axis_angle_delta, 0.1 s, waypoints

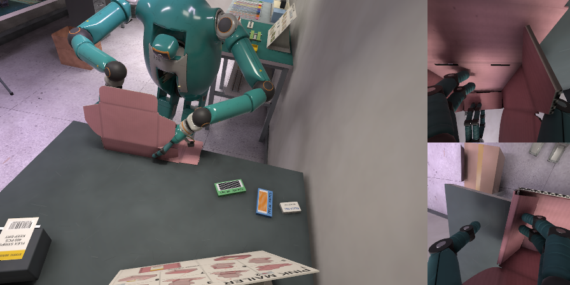R 487 -80 874, 12 -24 -96, -41 87 -27, 69, tips 0 -41 145, 12 47 146, -12 43 147. L 490 153 830, 27 -64 -72, 95 30 10, 88, tips 0 52 145, 12 -57 145, -12 -49 147. Base. Camera 1112 539 1558, -71 -18 -68, -35 93 12

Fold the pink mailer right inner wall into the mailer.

right position: 0.9 1.0 0.2; rotation: -0.29 -0.22 0.93 22.3; gripper: 5.0; thumb: 0.0 0.3 0.0; index: 0.0 -0.7 0.0; middle: 0.0 -0.3 0.0
left position: 0.0 0.3 -1.3; rotation: 0.66 -0.75 0.01 2.5; gripper: 7.3; thumb: 0.0 0.0 0.1; index: 0.0 0.8 0.2; middle: 0.0 0.0 0.0
base: 0.0 0.0 0.0
